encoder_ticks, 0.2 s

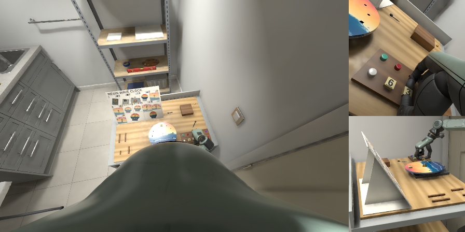R joints 40 -6 93 29 -62 -54, 456 -185 21, 0 0 -100, 100 9 0, 5, tips 22 38 128, 24 72 130, 8 52 79, -14 49 71. Torso joints 822. Base. Camera 99 -3 968, 53 -2 -85, -4 -100 0
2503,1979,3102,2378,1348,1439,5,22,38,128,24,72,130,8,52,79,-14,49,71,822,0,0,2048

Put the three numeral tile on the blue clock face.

2503,1977,3119,2374,1335,1447,0,23,44,125,25,65,128,8,53,76,-14,50,68,822,0,0,2048
